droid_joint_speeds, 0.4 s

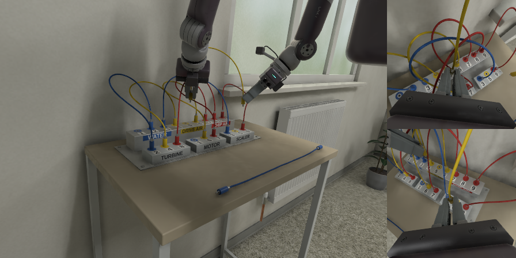R joints 8 33 52 83 121 33 16, 511 -146 157, 51 40 -76, 62 -78 0, 11. L joints -10 51 30 73 118 20 37, 606 26 166, 50 -39 -77, -63 -78 -2, 11. Torso joints 899. Base. Camera 10 507 284, 73 -62 -30, -63 -78 6

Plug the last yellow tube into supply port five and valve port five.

[0.04, 0.69, -0.02, -0.59, 0.02, 0.20, -0.12, 1.00, 0.05, 0.61, -0.11, -0.53, -0.01, 0.17, -0.01, 1.00, 0.001, 0.000, 0.000, 0.000]
